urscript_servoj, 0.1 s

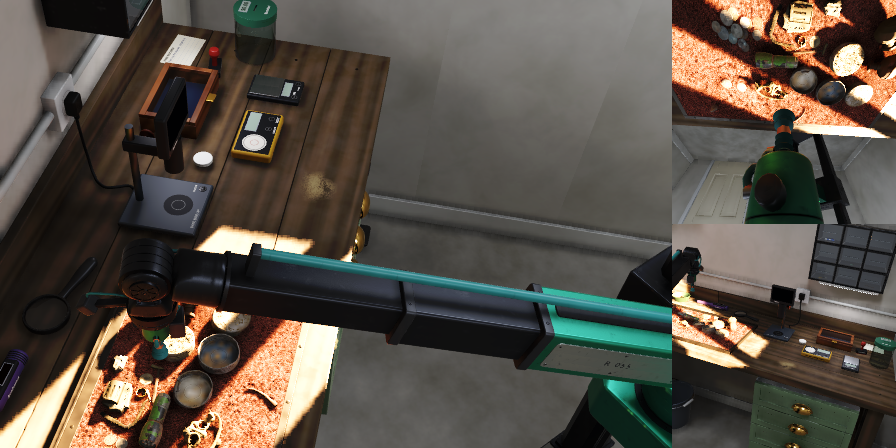R joints 33 104 187 225 0 -104 -6, 781 -468 1088, 0 0 -100, -44 -90 0, 40. Torso joints 572. Camera 1023 194 2114, -44 -52 -73, -81 58 7
servoj([0.5693, 1.8073, 0.187, 0.225, -0.0002, -1.8079, -0.1127])
rq_move(0)
set_torso([0.572])

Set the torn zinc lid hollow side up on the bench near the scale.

servoj([0.5875, 1.7513, 0.175, 0.213, 0.0001, -1.7521, 0.0437])
